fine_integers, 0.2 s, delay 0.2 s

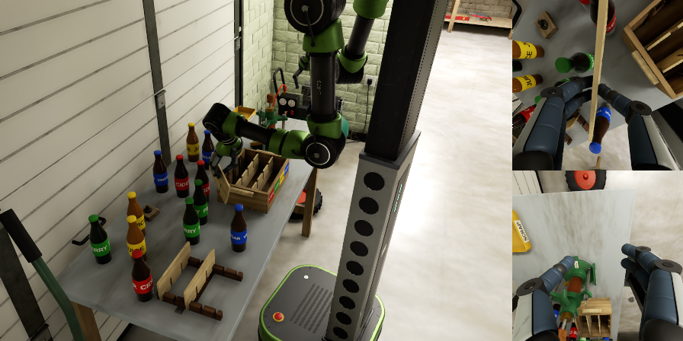R 446 -580 243, 0 0 -100, -97 -24 0, 68, tips 0 -43 145, 12 42 147, -12 42 147. L 382 210 215, 26 10 -96, -53 -81 -23, 0, tips 0 6 144, 12 -10 146, -12 -10 146. Base. Camera -341 1167 1040, 43 -71 -56, -85 -53 2
44618,-57964,24313,24678,-19404,-31,6793,0,-4291,14542,1152,4212,14687,-1152,4212,14687,38171,21003,21469,-28152,8703,-3329,0,0,640,14419,1152,-1039,14584,-1152,-1044,14608,0,0,0

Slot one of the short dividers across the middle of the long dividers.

44615,-57976,24301,24680,-19406,-17,6804,0,-4317,14542,1151,4248,14689,-1151,4248,14689,39239,7291,19205,-30664,780,-361,0,0,-1616,13050,1152,809,13652,-1151,914,13660,8,3,1
